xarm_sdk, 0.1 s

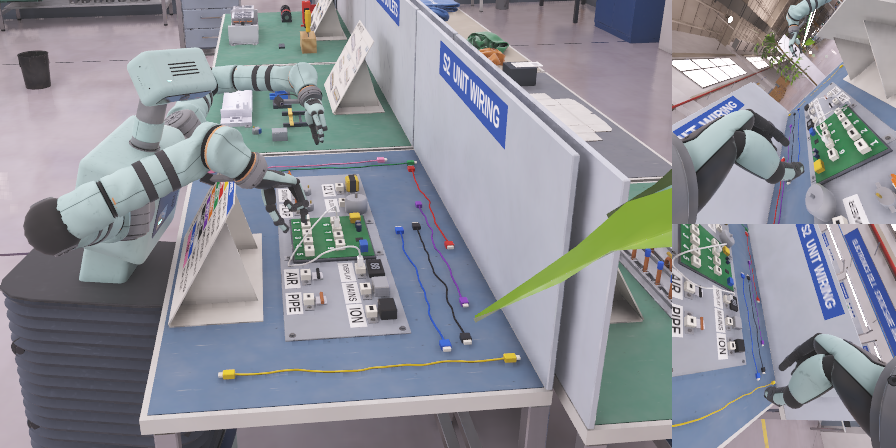R 485 -344 1074, 32 -13 -94, 68 72 13, 17, tips 13 19 104, 12 60 105, 6 36 62. L 449 340 997, 19 -36 -91, -39 82 -41, 17, tips 13 -19 104, 13 -60 105, 5 -37 62. Base. Camera 691 -1619 1660, -9 90 -42, 100 9 -2
right.set_servo_cartesian([484.9, -344.2, 1074.1, 171.9, 18.8, 133.9])
right.set_gripper_position(178)
right.move_thumb(12.6, 18.6, 104.1)
right.move_index(12.3, 59.6, 105.3)
right.move_middle(5.5, 36.5, 61.9)
left.set_servo_cartesian([449.4, 340.3, 996.8, -155.7, 1.0, -154.4])
left.set_gripper_position(177)
left.move_thumb(13.2, -18.8, 104.4)
left.move_index(13.1, -59.9, 105.1)
left.move_middle(5.5, -36.5, 62.3)
base.move(0.0, 0.0, 0.0)

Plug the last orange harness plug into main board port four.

right.set_servo_cartesian([485.3, -344.9, 1073.6, 171.8, 18.8, 134.0])
right.set_gripper_position(177)
right.move_index(12.2, 59.3, 105.3)
right.move_middle(4.7, 36.4, 61.7)
left.set_servo_cartesian([449.8, 339.5, 996.8, -155.7, 1.0, -154.4])
left.set_gripper_position(173)
left.move_thumb(13.1, -19.2, 104.4)
left.move_index(13.1, -60.4, 104.8)
left.move_middle(5.6, -36.5, 62.9)
base.move(8.8, -52.6, 3.5)
